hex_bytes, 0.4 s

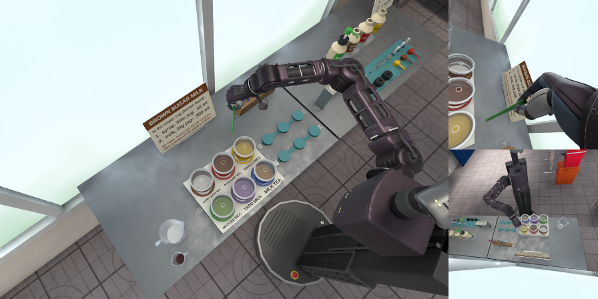R 51 822 500, 0 100 0, -100 0 9, 0, tips 13 30 104, 14 47 105, 5 37 56, -9 35 50, -18 34 45. Base. Camera 1186, 2 93 38, 100 -2 0

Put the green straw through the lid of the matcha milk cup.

C77906722800806626FFF800800800800800800800800800800800800800800800800800800
